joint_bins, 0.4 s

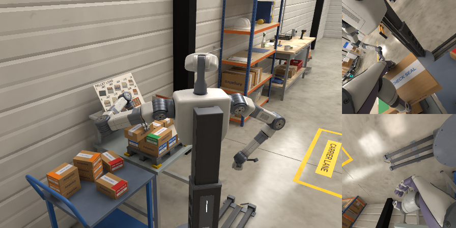R joints 23 62 -112 111 144 72 136, 270 -370 51, 94 -29 -17, -17 5 -99, 15, tips 15 32 124, 24 62 125, 7 62 125, -10 40 66, -21 39 60. L joints 30 68 -28 106 -70 103 78, 385 337 327, 10 -7 -99, 69 72 2, 96, tips 15 12 122, 21 -113 119, 4 -112 123, -12 -112 119, -28 -105 102. Torso joints 786. Base. Camera -1344 385 1202, 90 -14 -41, -16 -99 -1

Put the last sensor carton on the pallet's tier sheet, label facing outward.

128 127 128 127 128 128 128 40 128 128 128 128 128 128 128 128 128 128 128 128 128 128 128 188 76 82 110 115 124 173 251 128 129 128 128 128 128 128 128 128 128 129 128 128 128 128 129 128 128 128
